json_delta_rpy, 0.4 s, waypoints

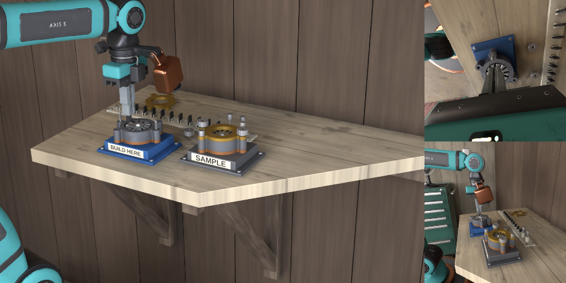R 381 -103 98, 0 0 -100, 99 -10 0, 3. Camera -925 -918 712, 83 38 -42, 41 -91 -2

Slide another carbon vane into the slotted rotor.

{"arm": {"position": {"x": 0.0, "y": -0.8, "z": -5.3}, "rotation": {"roll": -0.1, "pitch": 0.0, "yaw": 0.1}, "grip": 0.00}}
